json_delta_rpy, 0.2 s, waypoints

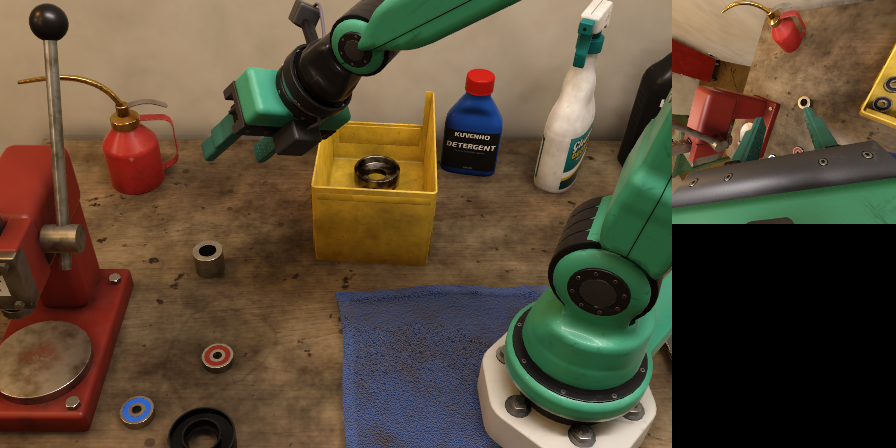R 363 118 213, 64 21 -74, -17 -90 -40, 54. Camera -155 485 648, 54 -53 -65, -70 -71 0

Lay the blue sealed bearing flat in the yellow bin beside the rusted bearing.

{"arm": {"position": {"x": -30.3, "y": 55.2, "z": -37.8}, "rotation": {"roll": 1.2, "pitch": 10.9, "yaw": 2.6}}}
